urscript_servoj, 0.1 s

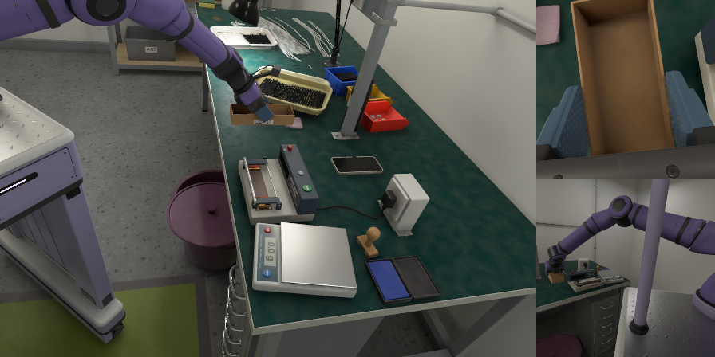R joints -60 70 25 66 -90 34 -88, 549 760 896, 48 46 -75, 69 -72 0, 63. Camera 1014 -68 1453, -34 67 -66, 83 54 13
servoj([-1.0494, 1.2249, 0.4434, 1.1445, -1.5745, 0.5979, -1.5371])
rq_move(84)

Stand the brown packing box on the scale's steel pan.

servoj([-1.0480, 1.2213, 0.4444, 1.1469, -1.5719, 0.5990, -1.5395])
rq_move(90)
